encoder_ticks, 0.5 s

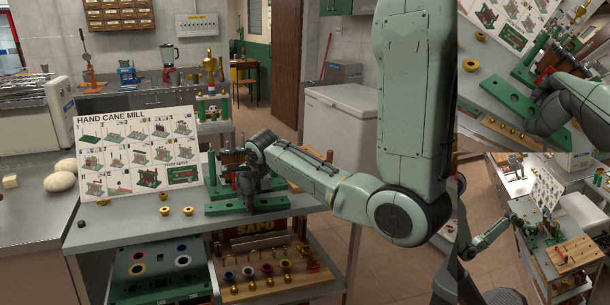R joints 4 -14 113 -18 -66 31, 471 -65 4, 0 0 -100, 85 -53 -1, 40, tips 20 25 148, 30 85 150, 7 83 149, -14 51 67. Torso joints 834. Camera -122 492 515, 71 -59 -39, -66 -75 -5
2089,1884,3333,1844,1295,2397,40,20,25,148,30,85,150,7,83,149,-14,51,67,834

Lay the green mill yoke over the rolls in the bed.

2092,1893,3420,1856,1203,2363,26,23,54,141,30,72,146,8,70,145,-14,51,67,834
